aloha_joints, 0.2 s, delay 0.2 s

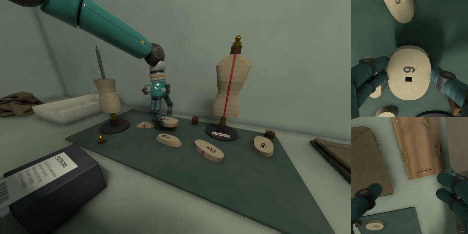R joints 93 105 -65 115 -68 96 39, 359 -398 1091, 0 0 -100, -100 8 0, 72, tips 0 -46 146, 12 44 146, -12 44 146. L joints 94 64 -101 75 -65 62 24, 544 302 855, -2 -16 -99, 100 3 -3, 51, tips 0 34 145, 12 -33 146, -12 -35 147. Torso joints 469. Base. Head 30 24. Camera 188 46 1054, 79 46 -40, 50 -87 0
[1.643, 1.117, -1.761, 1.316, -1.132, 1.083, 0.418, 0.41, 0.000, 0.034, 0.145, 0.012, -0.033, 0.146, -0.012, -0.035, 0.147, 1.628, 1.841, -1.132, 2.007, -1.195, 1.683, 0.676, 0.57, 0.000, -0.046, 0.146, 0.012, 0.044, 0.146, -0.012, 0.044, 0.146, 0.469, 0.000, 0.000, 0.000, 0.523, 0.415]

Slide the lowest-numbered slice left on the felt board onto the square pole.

[1.801, 1.302, -1.762, 1.411, -1.083, 1.252, 0.390, 0.28, 0.000, 0.018, 0.142, 0.012, -0.020, 0.144, -0.012, -0.021, 0.145, 1.623, 1.836, -1.136, 2.005, -1.198, 1.680, 0.675, 0.58, 0.000, -0.046, 0.146, 0.012, 0.044, 0.146, -0.012, 0.044, 0.146, 0.470, 0.000, 0.000, 0.000, 0.524, 0.415]
